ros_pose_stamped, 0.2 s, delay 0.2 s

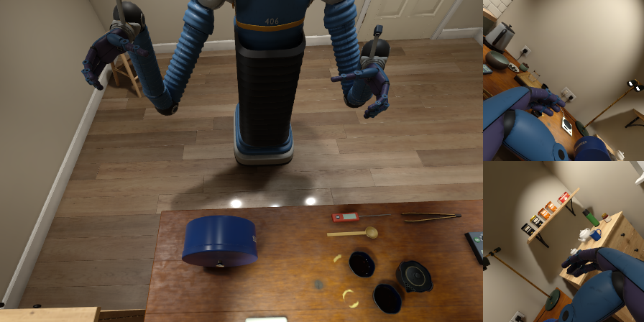R 620 -434 404, 84 55 -1, 54 -84 -8, 116, tips 15 -27 139, 23 111 142, 6 111 142, -11 112 137. L 634 172 291, 51 -86 1, -86 -51 4, 116, tips 15 27 139, 23 -111 142, 6 -111 142, -11 -111 137. Camera 1132 -130 767, -52 -2 -85, 2 100 -4
right_pose: {position: {x: 0.6201, y: -0.4341, z: 0.4040}, orientation: {x: -0.688, y: -0.173, z: -0.667, w: 0.229}}
right_gripper: {position: 0.1162}
right_thumb: {thumb_x: 0.0150, thumb_y: -0.0270, thumb_z: 0.1387}
right_index: {index_x: 0.0230, index_y: 0.1107, index_z: 0.1422}
right_middle: {middle_x: 0.0061, middle_y: 0.1110, middle_z: 0.1421}
right_ring: {ring_x: -0.0105, ring_y: 0.1115, ring_z: 0.1375}
left_pose: {position: {x: 0.6337, y: 0.1724, z: 0.2906}, orientation: {x: 0.616, y: -0.336, z: 0.613, w: 0.363}}
left_gripper: {position: 0.1162}
left_thumb: {thumb_x: 0.0151, thumb_y: 0.0268, thumb_z: 0.1388}
left_index: {index_x: 0.0231, index_y: -0.1109, index_z: 0.1422}
left_middle: {middle_x: 0.0060, middle_y: -0.1108, middle_z: 0.1421}
left_ring: {ring_x: -0.0105, ring_y: -0.1115, ring_z: 0.1375}

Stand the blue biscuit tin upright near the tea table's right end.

right_pose: {position: {x: 0.6826, y: -0.4275, z: 0.3555}, orientation: {x: -0.731, y: -0.165, z: -0.578, w: 0.323}}
left_pose: {position: {x: 0.6959, y: 0.1374, z: 0.2606}, orientation: {x: 0.665, y: -0.303, z: 0.527, w: 0.433}}
